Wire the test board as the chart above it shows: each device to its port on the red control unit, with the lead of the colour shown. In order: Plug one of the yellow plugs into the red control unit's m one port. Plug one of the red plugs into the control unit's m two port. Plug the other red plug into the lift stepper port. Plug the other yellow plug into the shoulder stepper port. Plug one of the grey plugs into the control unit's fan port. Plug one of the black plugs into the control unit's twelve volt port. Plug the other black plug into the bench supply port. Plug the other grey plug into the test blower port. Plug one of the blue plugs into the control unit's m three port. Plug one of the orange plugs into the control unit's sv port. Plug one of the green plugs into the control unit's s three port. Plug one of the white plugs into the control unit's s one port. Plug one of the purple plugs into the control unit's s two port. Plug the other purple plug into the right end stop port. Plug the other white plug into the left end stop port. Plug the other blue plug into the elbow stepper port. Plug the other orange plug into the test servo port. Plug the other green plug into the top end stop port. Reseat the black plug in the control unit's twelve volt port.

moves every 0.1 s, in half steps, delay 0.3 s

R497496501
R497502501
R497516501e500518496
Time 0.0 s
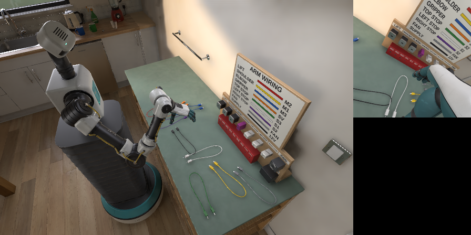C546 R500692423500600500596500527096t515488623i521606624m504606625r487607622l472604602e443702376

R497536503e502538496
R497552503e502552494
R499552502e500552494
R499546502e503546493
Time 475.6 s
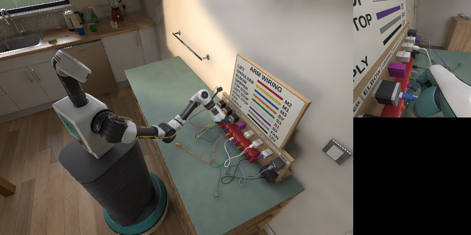C546 R569724447556581515527499404002t516534624i516556626m507545563r490543556l478542551e475715421

Rt503518494i503482492
Rt503521492i504479490
Rt504524491i505477489
Rt504526489i505474487
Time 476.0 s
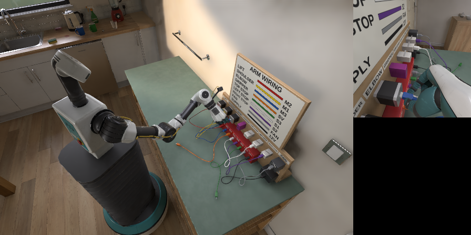C546 R569724448556581515527499404001t516534624i516556626m507545563r490543556l478542551e475714421

R501496503t504529487i506472485
R505496504
R507496505
R508498506i506471485
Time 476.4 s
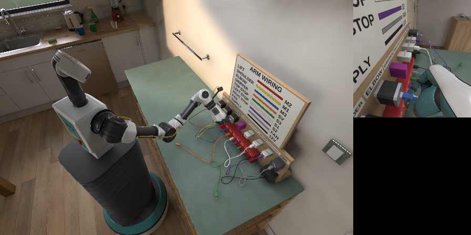C546 R569724448556581515527499404001t516534624i516556625m507545563r490543556l478542551e475714421

R510498508
R510498508
R510498508
R508498508
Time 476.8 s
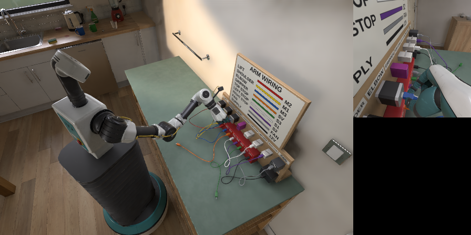C546 R570724448556582515527499404000t514535623i516557625m507545563r490543556l478542551e476713422

Rt507526488
R506500507
hold
hold
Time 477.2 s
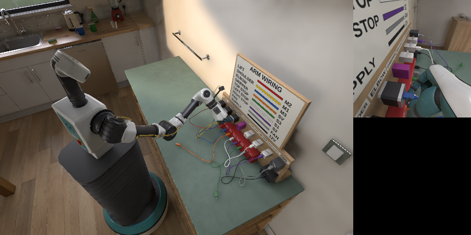C546 R571724448556582514527499404000t513536623i516557626m507545563r490543556l478542551e476712423

R502500505t506520492i505477490
R498500504t502507498i501492497
R497500503500500500500t500499500i500501500
R497500503t500497500i500503500
Rt500495500i500504500
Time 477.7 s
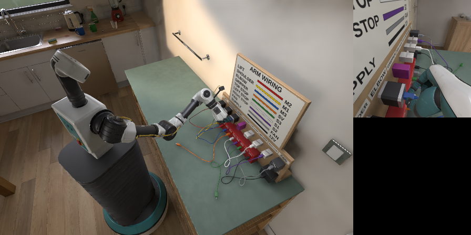C546 R571724448556582515527499404000t514536623i516558626m507545563r490543556l478542551e476712423

R496498500t501491501i500507499m500499505r500498504l500498504
Rt501494501i499507499m500499504l500499503
Ri499504499m500499508r500498507l501498506
Ri500501500r500500504
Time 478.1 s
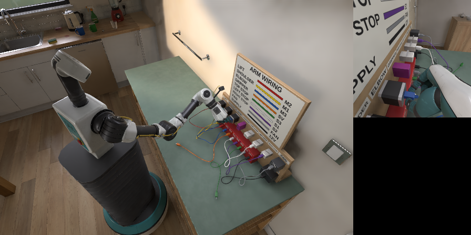C546 R571724449556582514527499404006t514532623i516562626m507545563r490543556l478542551e476712423

Ri500499500r500500504l500500503
Rm500500502r500500502l500500502
R496494500t501498500i499500500m500500502r500500502l500500502
R494490500i500501500r500500502l501499502
